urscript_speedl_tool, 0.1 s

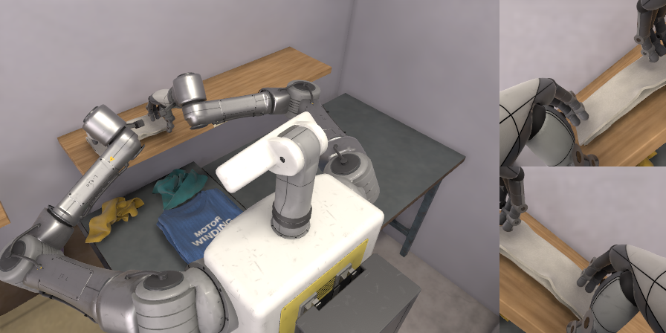R -276 714 987, -15 98 15, -69 -21 69, 51, tips 13 17 134, 25 85 135, 7 84 135, -11 85 132. L -411 717 874, -11 98 18, 54 21 -82, 51, tips 13 -17 134, 25 -85 136, 7 -85 135, -11 -85 131. Base. Camera 1139, 0 67 74, 100 0 0

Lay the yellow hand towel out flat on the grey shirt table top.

speedl(in_tool([-0.002, -0.027, -0.005, 0.00, 0.00, 0.00]), a=5) # right
rq_move(129) # right
set_thumb([0.000, 0.000, 0.000]) # right
set_index([0.000, 0.000, 0.000]) # right
set_middle([0.000, 0.000, 0.000]) # right
set_ring([0.000, 0.000, 0.000]) # right
speedl(in_tool([-0.002, 0.020, -0.004, 0.00, 0.00, 0.00]), a=5) # left
rq_move(128) # left
set_thumb([0.000, 0.000, 0.000]) # left
set_index([0.000, 0.000, 0.000]) # left
set_middle([0.000, 0.000, 0.000]) # left
set_ring([0.000, 0.000, 0.000]) # left
set_base([0.000, 0.000, 0.00])
